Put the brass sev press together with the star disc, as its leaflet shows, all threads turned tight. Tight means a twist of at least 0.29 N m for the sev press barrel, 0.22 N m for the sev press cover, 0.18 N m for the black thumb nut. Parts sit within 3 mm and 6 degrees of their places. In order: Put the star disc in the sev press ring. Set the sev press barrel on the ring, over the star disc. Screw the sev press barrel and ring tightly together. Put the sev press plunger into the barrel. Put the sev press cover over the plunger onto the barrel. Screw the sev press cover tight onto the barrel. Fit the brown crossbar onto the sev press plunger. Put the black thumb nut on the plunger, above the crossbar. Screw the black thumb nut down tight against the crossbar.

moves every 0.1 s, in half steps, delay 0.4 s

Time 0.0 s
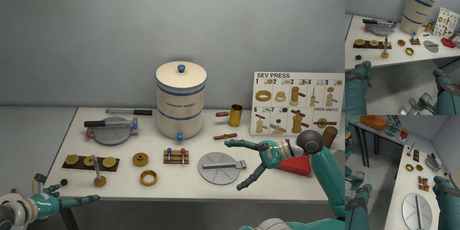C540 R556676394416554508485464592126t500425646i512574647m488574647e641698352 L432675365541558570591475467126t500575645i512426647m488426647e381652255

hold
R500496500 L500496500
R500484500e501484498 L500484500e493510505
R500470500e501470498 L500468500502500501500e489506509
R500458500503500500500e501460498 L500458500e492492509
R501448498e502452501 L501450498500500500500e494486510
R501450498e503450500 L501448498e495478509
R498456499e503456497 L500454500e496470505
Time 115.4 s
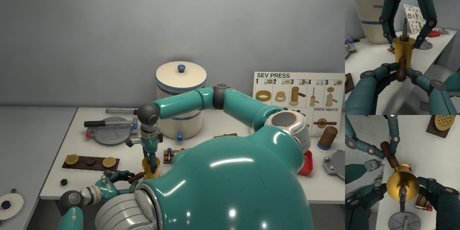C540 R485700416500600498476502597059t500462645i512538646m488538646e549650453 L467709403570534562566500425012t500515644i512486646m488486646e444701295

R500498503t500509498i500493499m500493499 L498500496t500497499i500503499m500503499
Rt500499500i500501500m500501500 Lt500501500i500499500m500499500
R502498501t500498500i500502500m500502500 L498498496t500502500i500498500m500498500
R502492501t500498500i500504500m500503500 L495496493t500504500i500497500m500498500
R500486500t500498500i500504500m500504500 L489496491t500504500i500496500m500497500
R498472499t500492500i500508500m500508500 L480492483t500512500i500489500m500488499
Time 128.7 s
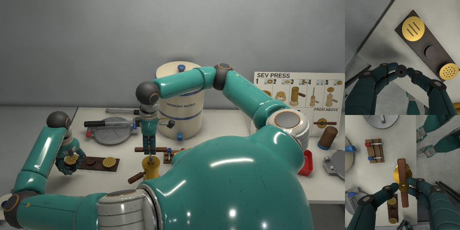C540 R486679416501600500496500400016t500483645i512516646m488517646e548630456 L409711419500600500578500563016t500516646i512483646m488483646e409663345

R497514503
R497518503 Lt500487495m500511497
R497520503
R499520502
R500520500499492502500
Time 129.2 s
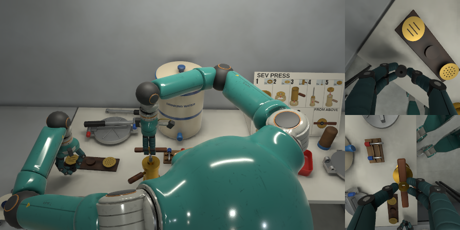C540 R486680416500600500496500400016t500483645i512516646m488517646e548631456 L409711419500600500578500563016t500516646i512483646m488483646e409663345

R500516500499482502500
R499510502500468500500
R497506500500456500500
R497506500502448501500
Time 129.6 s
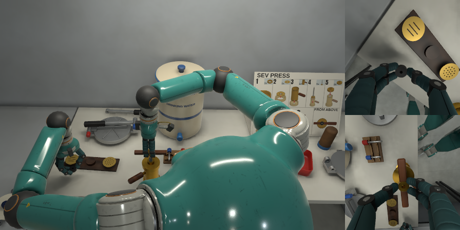C540 R485684416500600499496499400016t500483645i512516646m488517647e548633456 L409711419500600500578500563016t500516646i512483646m488483647e409663345

R500506500503442500500m500489496
R500502500501440498500t500512495i500490497
R497500500500442500500
R497502500500452500500
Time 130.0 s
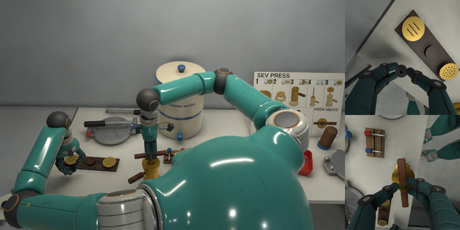C540 R485687416499600499519499402016t500483645i512516646m488517647e549635456 L409711419500600500578500563016t500516646i512483646m488483647e409663345

R499502502500464500500
R500504500
R500506500500500500500 L500500500
R500508500500508500500t500514495i500489496m500488496
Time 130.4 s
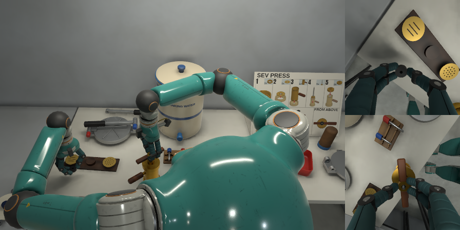C540 R485688416499600499559500419015t500483645i512516646m488516646e548635456 L409711419500600500578500563016t500516646i512483646m488483647e409663345

R500510500500512500500
R500510500500512500500
R500506500500510500500t500514494
hold
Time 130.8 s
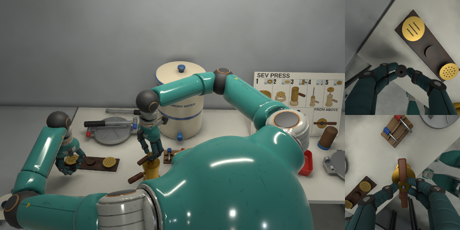C540 R485688416499600499571500429015t500483645i512516646m488516646e548635456 L409711419500600500578500563016t500516646i512483646m488483647e409663345

hold
Rt500511496i500492497m500491497 L499492507504490501500
R500502500t500504499i500497499m500497499 L498484517511476502500
Rt500499500i500501500m500501500 L499472528520460501500
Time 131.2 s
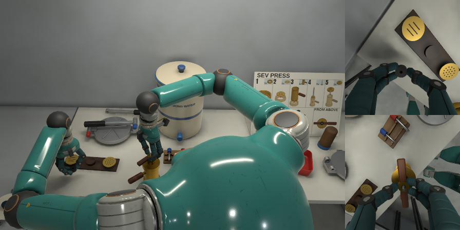C540 R485689416499600499565500424015t500483645i512515646m488516646e548636456 L409711419500600500578500563016t500516646i512483646m488483647e409663345

R500500500t500498500i500502500m500502500 L500460540527446502500
R500496500t500497500i500503500m500503500 L499452547534436500500
R500488500t500496500i500504500m500504500 L499448552541430496500e509518502
R500472500500502500500t500490500i500510500m500509500 L498446554543426490500e513524506
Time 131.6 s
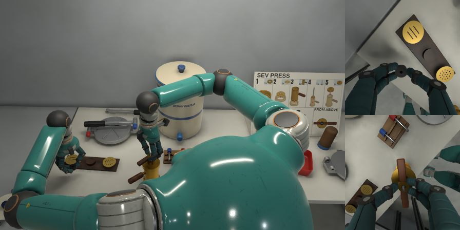C540 R485689416499600499565499424016t500483645i512516646m488517646e548636456 L409709421499600504572498569016t500516646i512483646m488483647e409663345

R502458501497508503500 L498444557544428485500e516524512
R505454504493520508500 L498446557545430481500
R508456507486534509500 L500448555547432477500
R512468510480552511500 L500446555548436473500
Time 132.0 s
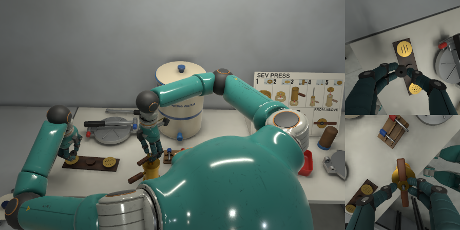C540 R485688416499600499565500424022t500480646i512519646m488520646e548635456 L408699431492596526534478591016t500516646i512483646m488483647e410665345

R518480513474566515500e568512519 L500446555550438467500
R519490514468572515500e579522518 L500448555551442462500
R519496514463574513500e580532514 L500446555553446461500
R518504516458574509500e582538510 L498450554554450456500
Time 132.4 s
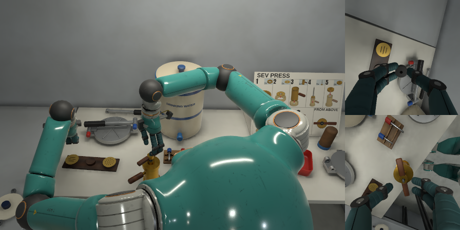C540 R486679417495600494553498415039t500471646i512527646m488527646e552632458 L407687444483585551480447582016t500516646i512483646m488483647e414670348

R518504516455574506500 L498448557555454455500
R519506514452570503500 L498446557555460452500
R518508513449566501500 L500448555555464449500
R517508514449560498500 L502460547548468451500e533508523
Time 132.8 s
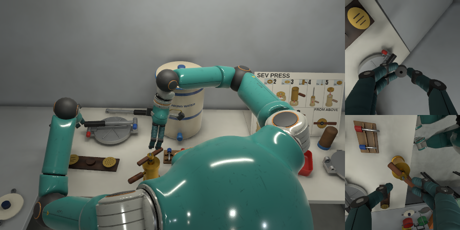C540 R489675420478595478504479402039t500471646i512527646m488528646e568636462 L407675457476566571435435539016t500516646i512483646m488483647e422678354

R518510513449556495500 L510468540539474455500e476478497
R516512512444554491500 L520484528522476456500e443454490
R516514512438554489500 L531506516504478456500e461456506
R517514514437552487500 L548522502484480457500e489464525
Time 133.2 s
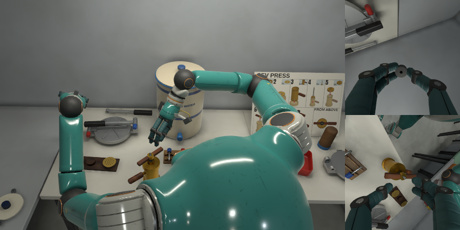C540 R493676422460584462456447428040t500471646i512527646m488528646e586645462 L406663470471543585409459490016t500516646i512483646m488483647e434684362

R519514514434548485500 L566534491469482460500e494456534
R519516511429544484500 L578536483461486463500e489444538
R518518513428542482500 L585534476458488463500e490436539
R516520512428536480500 L596528469456494465500e502440541
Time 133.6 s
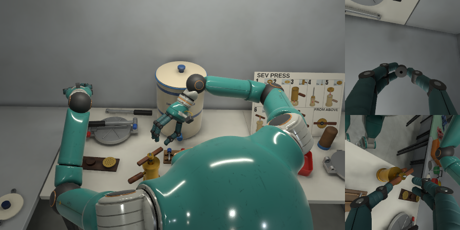C540 R496678425447568450431431480040t500471646i512527646m488528646e600653458 L410659476467538586406493467016t500516646i512483646m488483647e428677363

R516520512426530478500 L605518464457500468500e509446542
R516524512423526479500 L612516457458506472500e520460541
R516526512422522477500 L613510452460510476500e521466537
R515528510426518478500 L611504445462518477500e512462529
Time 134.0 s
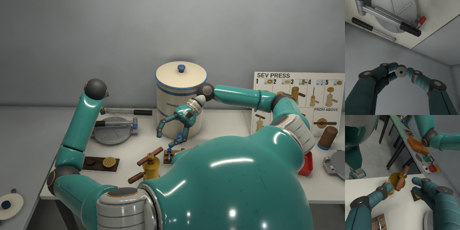C540 R499681428435546440425447540040t500471646i512527646m488528646e611660452 L427667473473568568411510455016t500516646i512483646m488483647e426666371

R515532507433512479500e502546470 L608506437463524481500e500456518
R510528506448506484500e496550468 L600506428466534487500e488446508
R507524504465504488500e492546469 L590508417469544489500e480442501
R503514503481502494500e496528480 L577516405473554498500e474442493
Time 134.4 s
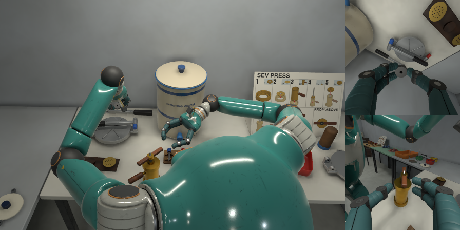C540 R503685431428522434432495573040t500471646i512527646m488528646e615668446 L452671463492589544413515454016t500516646i512483646m488483647e429656379

R502504501e498510493 L562520398478564504500e474436491
L544524398481568510500e479452490
L527526404485566514500e487464491
L516524424491554513500e490474494
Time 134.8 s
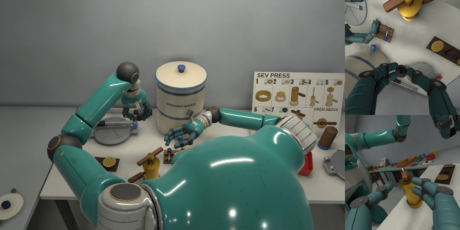C540 R505691432425505434438533571040t500471646i512527646m488528646e615678439 L474672447509598520405514472016t500516646i512483646m488483647e427645382

L505514449496538510500e494486495
L502510473498522506500
L502502491
hold
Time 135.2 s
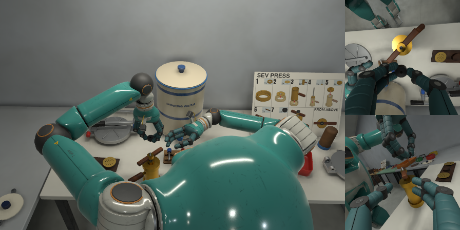C540 R506691432425503434439536571040t500471646i512527646m488528646e615679438 L484678425505600502402505518016t500516646i512483646m488483647e423634380

L500500500
hold
hold
hold
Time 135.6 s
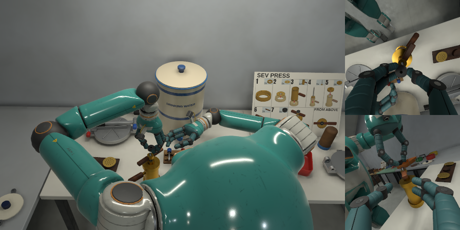C540 R505691432425503434439535571040t500471646i512527646m488528646e615679438 L485680418500600500407500536016t500516646i512483646m488483647e422632379

R494502498t500505500i500496500m500495500 L498502499500490500500
R487504494498498499500 L497506497501480498500
R479504490t500502500i500499500m500499500 L495508496501474498500
R474504488500498500500t500505499i500497500m500497500 L495510496501472498500
R473504485t500501500i500498500m500499500 L498514496498478499500
R476502482500498500500t500506498i500497499m500496499 L500516497498488499500
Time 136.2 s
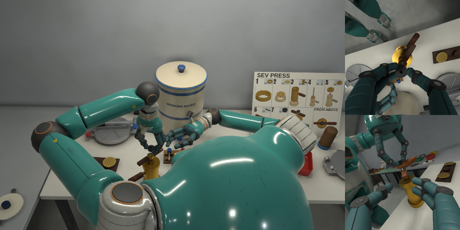C540 R505691432425503434439535571038t500472646i512527646m488527646e615680439 L485680418500600500406500533016t500516646i512483646m488483647e422633379

R479502482t500499500i500500501m500500501 L500514500
R482502484m500501500 L500512500
R486500488 L500508500500500500500
R491500492 L500506500
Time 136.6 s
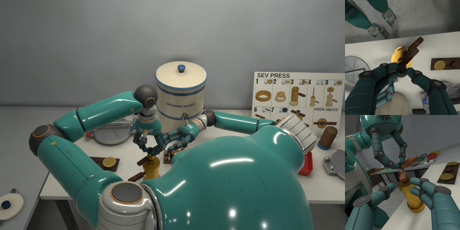C540 R500692430426503432438536570029t500477645i512523646m488523646e610681439 L484682417501600500401501515016t500516646i512483646m488483647e421634378

hold
R500500500
hold
hold
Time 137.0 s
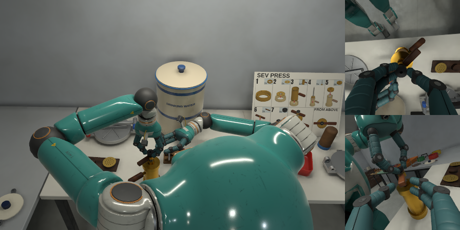C540 R496692426427503432437536569030t500476645i512523647m488523647e608683439 L484685417502600500401502513016t500516646i512483646m488483647e420636377

Rt500504500i500494499m500496500 L500504500500514500500t500485493m500512495
L500504500500534500500t500484493m500513495
Rt500504500i500494499m500496500 L500504500500556500500i500510496
Rt500504500i500497500m500496500 L502502501502576501500
Rt500503499i500498499 L502502501502594501500
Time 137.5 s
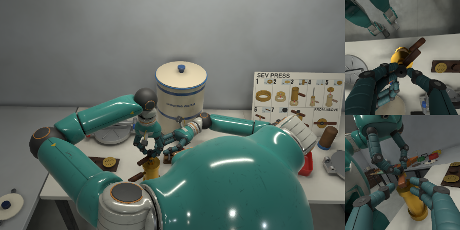C540 R496693426427503432437536569030t500476645i512523647m488523646e607683439 L484685417502600500401502514016t500516646i512483646m488483647e420636377

Rt500502500i500499500 L502502501500606500500
Rt500504499i500497499m500497499 L503502503500610500500
Rt500500501i500500501m500499500 L503504503502610501500
Rt500504499i500497499m500496499 L504502501502612501500
